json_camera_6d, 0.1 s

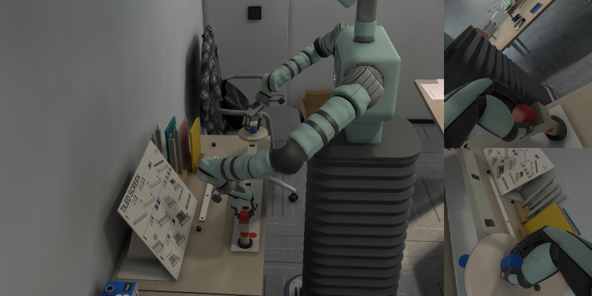R 130 -80 2162, 5 87 49, -89 26 -38, 24, tips 15 21 104, 18 57 106, 4 57 106. L 71 213 1677, 4 87 50, -98 14 -15, 24, tips 12 -20 104, 18 -57 105, 3 -57 105. Base. Camera 1146, -4 -87 -49
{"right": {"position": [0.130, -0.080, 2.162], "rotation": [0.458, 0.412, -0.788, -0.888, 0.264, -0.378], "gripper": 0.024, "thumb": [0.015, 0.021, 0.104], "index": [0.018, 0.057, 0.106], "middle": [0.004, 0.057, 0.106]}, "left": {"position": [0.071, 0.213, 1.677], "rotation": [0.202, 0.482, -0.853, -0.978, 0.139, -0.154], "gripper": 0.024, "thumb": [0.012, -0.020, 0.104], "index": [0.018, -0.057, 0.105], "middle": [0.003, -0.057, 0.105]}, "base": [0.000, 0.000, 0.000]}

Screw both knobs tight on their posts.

{"right": {"position": [0.128, -0.081, 2.165], "rotation": [0.031, 0.489, -0.872, -0.998, 0.056, -0.005], "gripper": 0.009, "thumb": [0.014, 0.040, 0.099], "index": [0.017, 0.042, 0.101], "middle": [0.004, 0.049, 0.102]}, "left": {"position": [0.071, 0.214, 1.677], "rotation": [-0.239, 0.490, -0.839, -0.970, -0.084, 0.227], "gripper": 0.010, "thumb": [0.016, -0.038, 0.099], "index": [0.018, -0.044, 0.101], "middle": [0.004, -0.049, 0.103]}, "base": [0.000, 0.000, 0.000]}
